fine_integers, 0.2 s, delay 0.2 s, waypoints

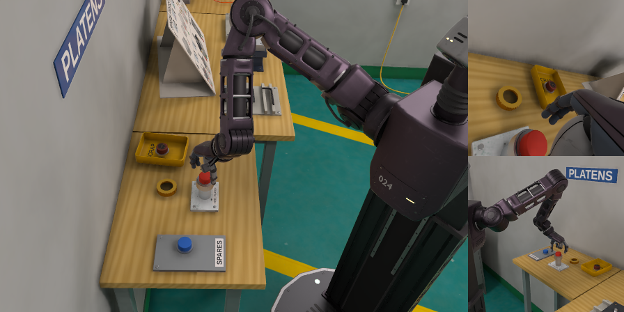R 330 -396 951, 0 0 -100, -1 -100 0, 61, tips 12 2 105, 20 76 106, 5 77 105, -8 34 52, -18 33 46. Base. Camera 794 210 1758, -49 -52 -70, -77 64 6
32971,-39602,95061,-31407,136,56,6127,1225,235,10478,2013,7592,10559,521,7652,10539,-815,3355,5218,-1829,3349,4644,0,0,0

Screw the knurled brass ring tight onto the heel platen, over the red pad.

36856,-44555,97962,-31448,76,-40,6674,1235,-21,10448,2007,7886,10532,515,7844,10515,-814,3341,5521,-1832,3349,4771,-49,13,-5
